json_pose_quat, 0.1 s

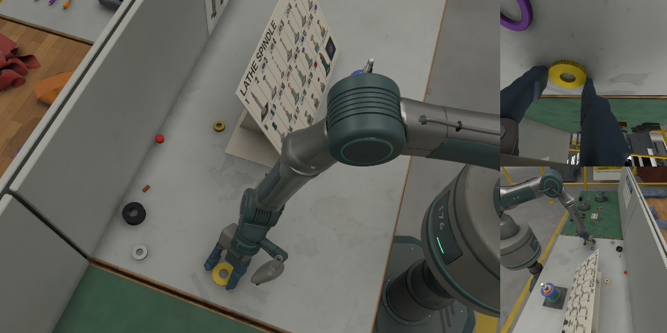R 640 91 18, 27 45 -85, -77 63 9, 56. Base. Camera 591 341 1116, 1 -46 -89, -100 -2 1
{"arm": {"position": [0.640, 0.091, 0.018], "rotation": [0.226, -0.399, 0.875, 0.156], "gripper": 0.056}, "base": [0.000, 0.000, 0.000]}

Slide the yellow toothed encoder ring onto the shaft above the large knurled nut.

{"arm": {"position": [0.635, 0.090, 0.037], "rotation": [0.221, -0.401, 0.874, 0.165], "gripper": 0.049}}
